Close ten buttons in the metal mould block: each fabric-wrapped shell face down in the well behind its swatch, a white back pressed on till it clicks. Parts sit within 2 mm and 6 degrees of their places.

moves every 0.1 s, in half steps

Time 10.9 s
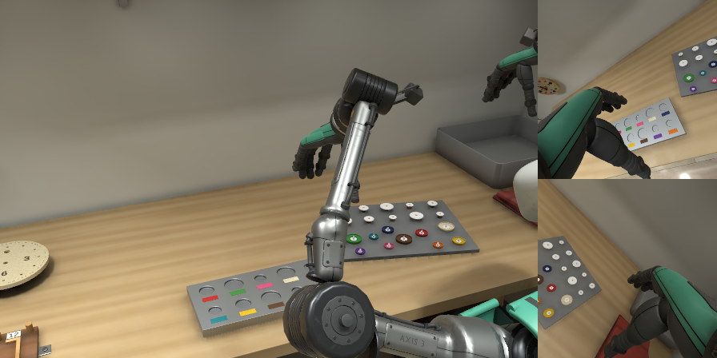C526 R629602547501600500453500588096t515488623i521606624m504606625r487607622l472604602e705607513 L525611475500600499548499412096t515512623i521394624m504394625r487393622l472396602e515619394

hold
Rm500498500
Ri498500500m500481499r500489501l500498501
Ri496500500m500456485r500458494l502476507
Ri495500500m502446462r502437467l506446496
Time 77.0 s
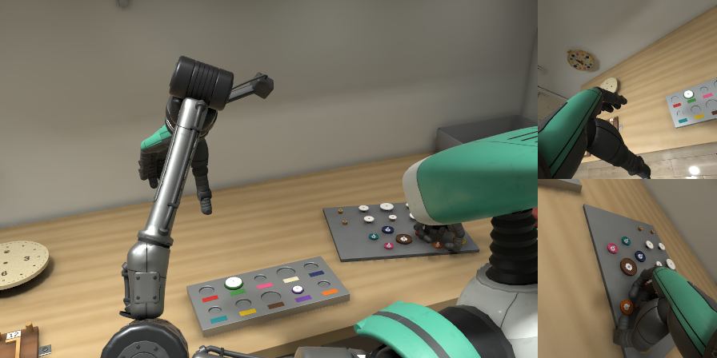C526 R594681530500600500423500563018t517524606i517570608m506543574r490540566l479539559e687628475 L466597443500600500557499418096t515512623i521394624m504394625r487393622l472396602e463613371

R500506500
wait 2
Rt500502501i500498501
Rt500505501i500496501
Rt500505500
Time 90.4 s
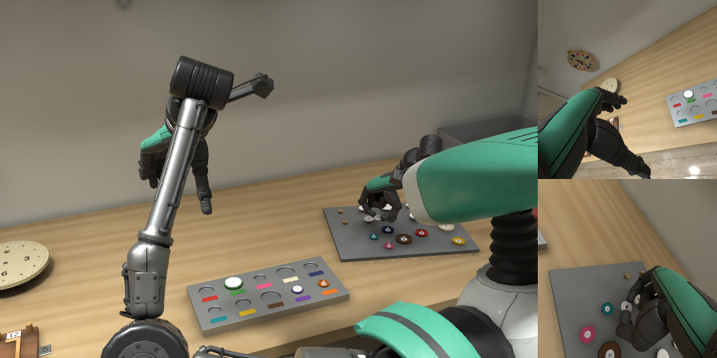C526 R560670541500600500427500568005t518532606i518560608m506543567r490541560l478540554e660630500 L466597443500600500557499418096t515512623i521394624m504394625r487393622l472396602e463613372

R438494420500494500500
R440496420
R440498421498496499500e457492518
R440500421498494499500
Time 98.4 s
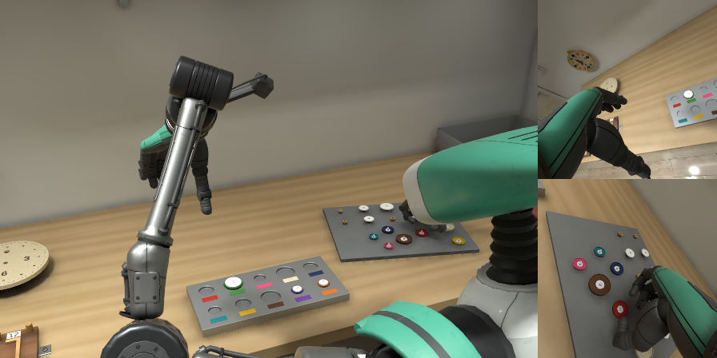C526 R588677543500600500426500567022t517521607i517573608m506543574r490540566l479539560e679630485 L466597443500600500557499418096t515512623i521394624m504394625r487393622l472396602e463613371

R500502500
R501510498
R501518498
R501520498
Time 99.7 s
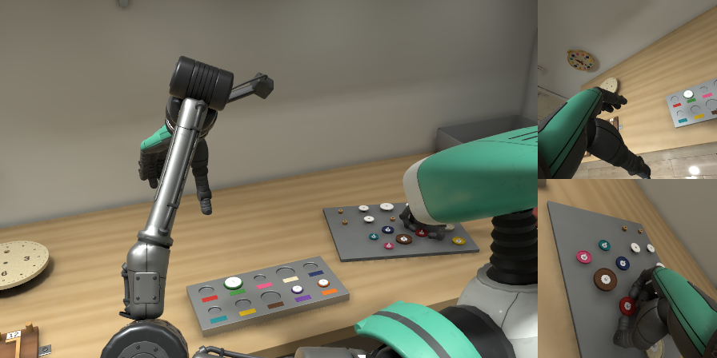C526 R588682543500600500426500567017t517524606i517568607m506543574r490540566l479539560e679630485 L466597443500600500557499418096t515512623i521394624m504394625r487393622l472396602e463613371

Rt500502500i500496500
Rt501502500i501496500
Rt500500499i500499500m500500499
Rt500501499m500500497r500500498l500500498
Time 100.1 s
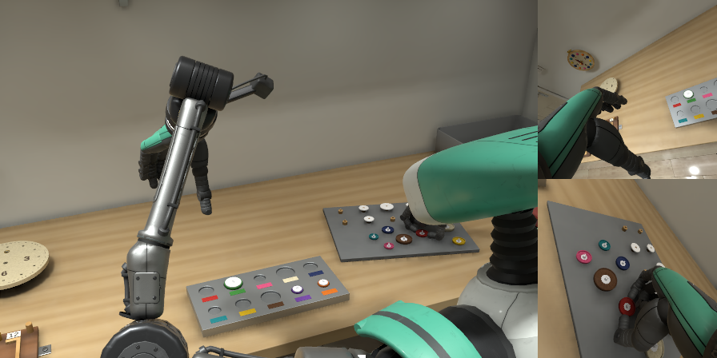C526 R588682543500600500426500567015t517525606i518566607m506543574r490540566l479539560e679630485 L466597443500600500557499418096t515512623i521394624m504394625r487393622l472396602e463613371

Rt500502499i500497499r500500497
Rt500503500m500500497r500500497l501500497
Rm500500497r500500497
Rt500501500m500500497l500501498
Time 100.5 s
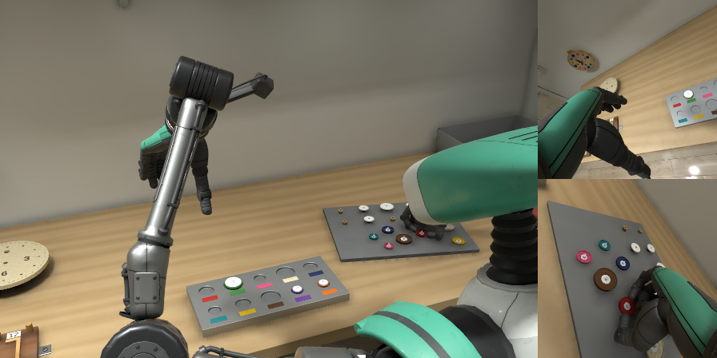C526 R588682543500600500426500567013t517526606i518565607m506543570r490540562l479539557e679630485 L466597443500600500557500418096t515512623i521394624m504394625r487393622l472396602e463613371

hold
Rm500500498r500501499l500501499
R502496501
R502490501
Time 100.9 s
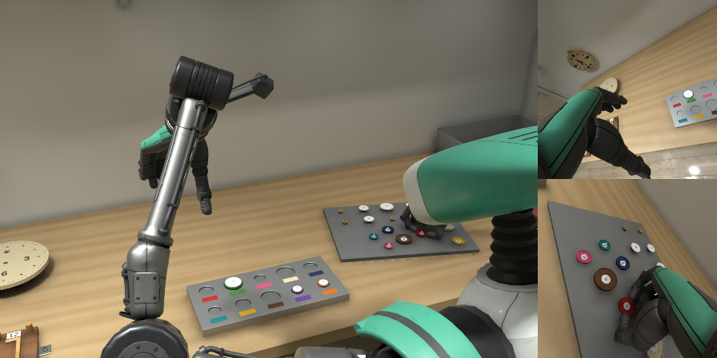C526 R588682543500600500426500567013t517526606i518565607m506543568r490541561l479540555e679630485 L466597443500600500557499418096t515512623i521394624m504394625r487393622l472396602e463613371

R500480500i500498500r499501499l500500499
R496476499
R486472493m500500501
R469472486
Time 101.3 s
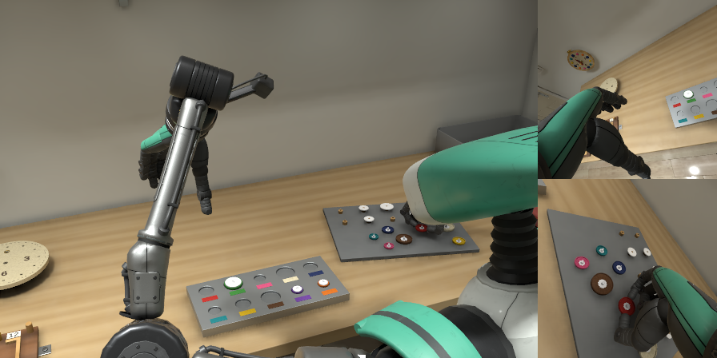C526 R587677542500600500426500567013t517526606i517565608m506543567r490541560l478540554e679630485 L466597443500600500557500418096t515512623i521394624m504394625r487393622l472396602e463613371

R444472478500498500500
R424476470e457494542
R411482463500498500500e447494547
R406484461
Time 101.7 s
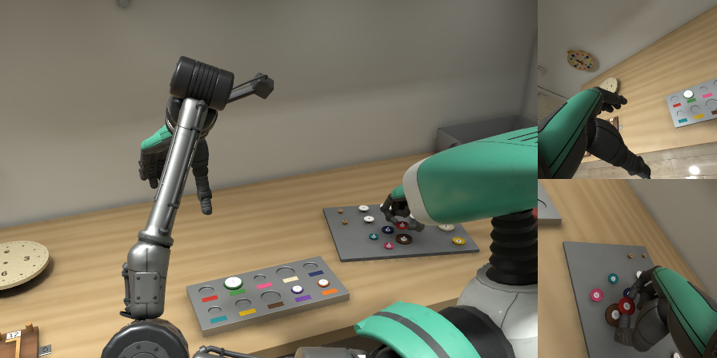C526 R572672536500600500425500566013t517526606i517565608m506543568r490541560l478540554e671629493 L466597443500600499557499418096t515512623i521394624m504394625r487393622l472396602e463613372

R402490460500498500500
R401490462500496500500
R402492460
R402494460500498500500
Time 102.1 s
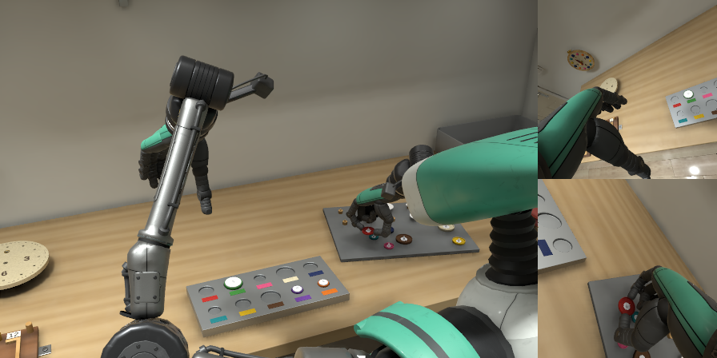C526 R551670528500600500424500565013t517526606i517565608m506543568r490541560l478540554e654630503 L466597443500600500557499418096t515512623i521394624m504394625r487393622l472396602e463613372

R402494460
R402496460500498500500
R402498460
R402498460501498503500e405492510
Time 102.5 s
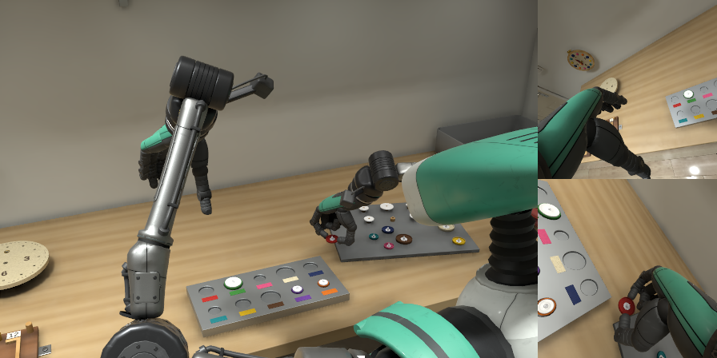C526 R532669520501600500423501564013t517526606i517565608m506543568r490541560l478540554e633629508 L466597443500600499557499418096t515512623i521394624m504394625r487393622l472396602e463613372

R402498460501496503500
R404498461
R404502461500498500500
R402502460
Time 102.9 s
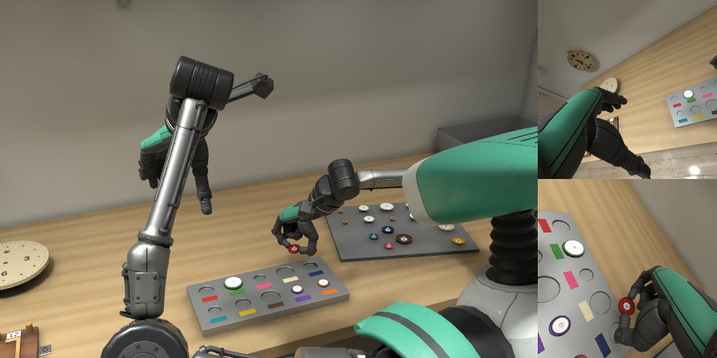C526 R511669511500600500422500563013t517526606i517565608m506543568r490541560l478540554e612628507 L466597443500600499557499418096t515512623i521394624m504394625r487393622l472396602e463613372

R402502460501498503500
R402504460501498503500t500502500i501496498
R404506461m500500499
R404508461500498500500
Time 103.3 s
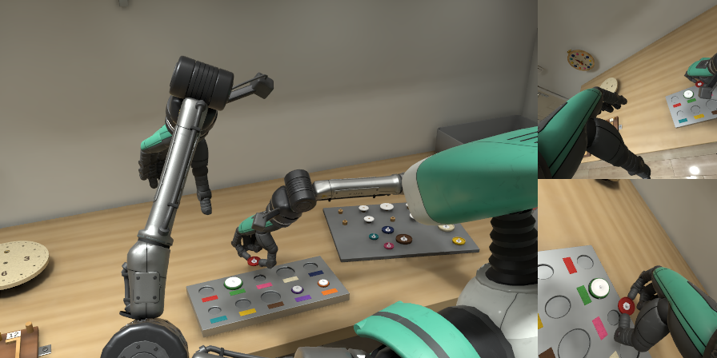C526 R487671502500600500421500562013t517526607i518565607m506543568r490541560l478540554e591628500 L466597443500600499557499418096t515512623i521394624m504394625r487393622l472396602e463613372

R409510465
R418512468501496503500
R435514474
R449514482501498503500
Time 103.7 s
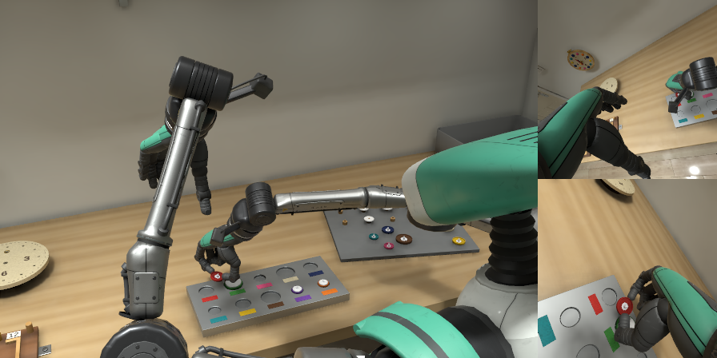C526 R471673495501600500420501560012t517527607i518564607m506543567r490541560l478540554e574628487 L466597443500600499557499418096t515512623i521394624m504394625r487393622l472396602e463613372

R467514490
R483512494
R494508498
R498502499
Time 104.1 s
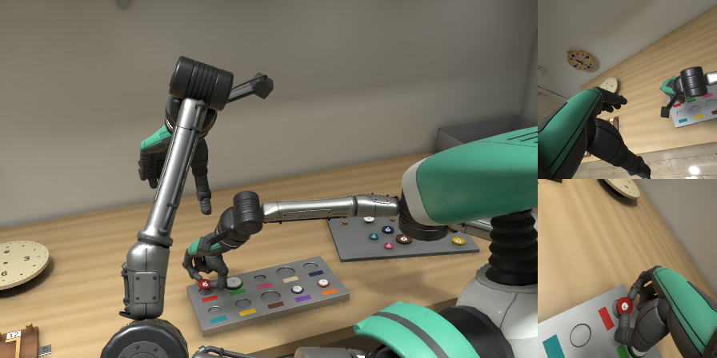C526 R464676492500600500420500560012t517527607i518564607m506543567r490541560l478540554e570630483 L466597443500600500557499418096t515512623i521394624m504394625r487393622l472396602e463613372

hold
hold
R501504503
R503510503t500502499i500498501m500500501r500500501l501500501
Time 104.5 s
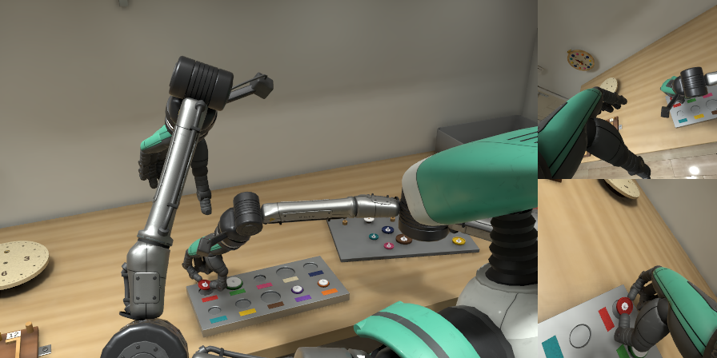C526 R464676493500600500420500560012t517527607i518564607m506543567r490541560l478540554e570630483 L466597443500600500557499418096t515512623i521394624m504394625r487393622l472396602e463613372

R503514503
R502512501
R500508500
R500506500i500498499
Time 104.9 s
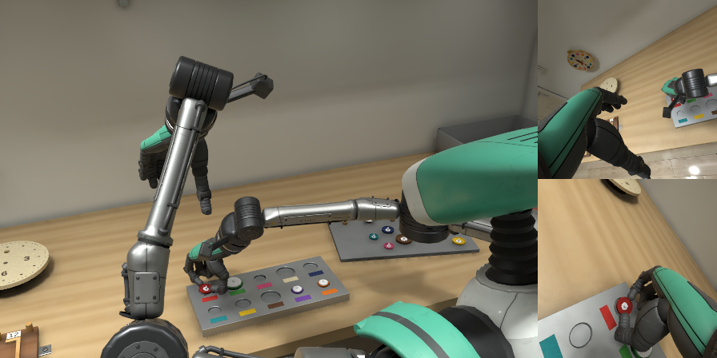C526 R465679493500600500420500560012t517527607i518564608m506543568r490541561l479540555e570631483 L466597443500600500557499418096t515512623i521394624m504394625r487393622l472396602e463613372

Rt500500499i500499500
Rt500499500i500501500
Rt500498500
Rt500498500i500502500
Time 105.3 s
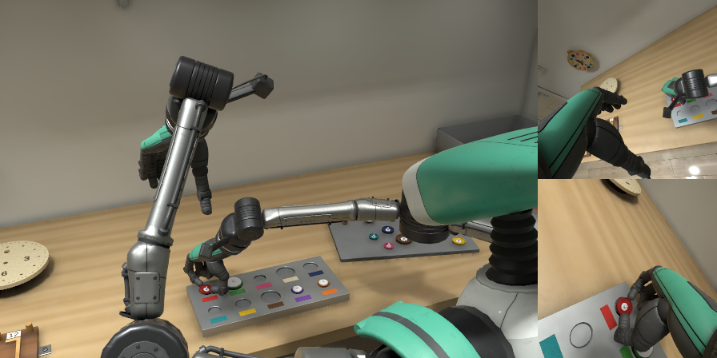C526 R465679493500600500420500560013t517526607i518565608m506543568r490541561l479540555e570631483 L466597443500600500557499418096t515512623i521394624m504394625r487393622l472396602e463613372

Rt500497500i500503500
Rt499494501i499508500m500500501r500500501l500500501
Rt499492500i499510500m500500503r500500502l500500502
Rt499493500i499509500m500500504r500499503l500499503
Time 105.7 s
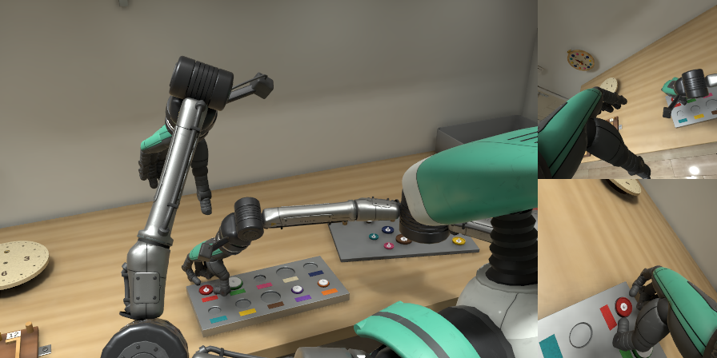C526 R465679493500600500420500560025t516519607i517574608m506543570r490541562l478540557e570631483 L466597443500600500557499418096t515512623i521394624m504394625r487393622l472396602e463613372

Rt499495499i499506500m500500504r500499503
Rt500500499i499501500m500500503r500499503l500499502
Rt500502499i500497499
Rt500504499i500495499m500500498r500500498l501500499
